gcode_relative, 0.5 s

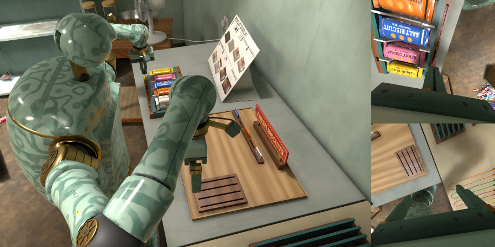R 370 -244 314, 0 0 -100, 0 -100 0, 110. L 202 533 128, -1 17 -99, -99 -12 -1, 3. Base. Camera 335 -679 838, 4 75 -66, 100 -8 -3

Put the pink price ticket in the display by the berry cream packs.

T2 G91 G1 X-0.4 Y1.2 Z-16.3 A-0.2 B0.1 C0.0 S0.0
